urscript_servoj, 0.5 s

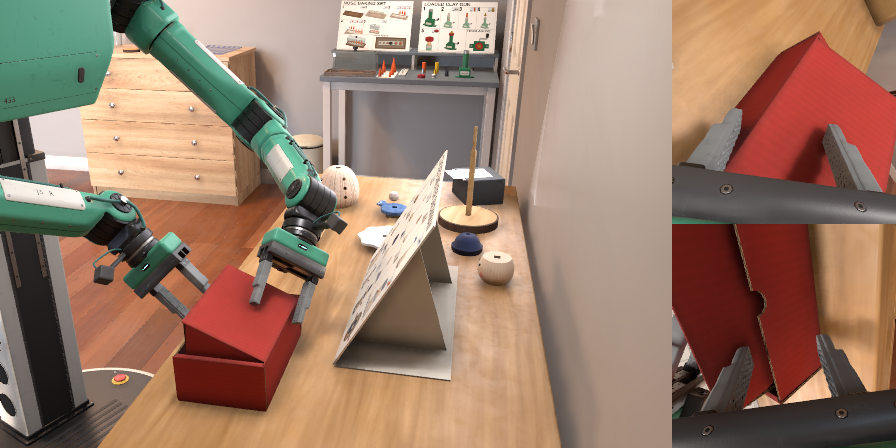R joints 65 31 -112 108 5 -56 2, 551 -48 81, 65 28 -71, -65 -27 -71, 57. L joints 44 20 -57 69 85 -47 -7, 686 -1 96, 21 -75 -63, -53 -63 57, 73. Torso joints 746. Base. Camera 1270 -700 615, -52 77 -38, 83 56 0
servoj([1.1364, 0.5362, -1.9587, 1.8765, 0.0899, -0.9809, 0.0319]) # right
rq_move(123) # right
servoj([0.7628, 0.3473, -1.0013, 1.2001, 1.4765, -0.8205, -0.1154]) # left
rq_move(86) # left
set_torso([0.746])
set_base([0.000, 0.000, 0.0000])

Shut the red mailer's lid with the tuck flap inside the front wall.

servoj([1.1182, 0.5573, -1.9620, 1.9102, 0.0583, -1.0045, 0.0402]) # right
rq_move(122) # right
servoj([0.7607, 0.3307, -1.0121, 1.1794, 1.4709, -0.8136, -0.3224]) # left
rq_move(98) # left
set_base([0.000, 0.000, 0.0001])
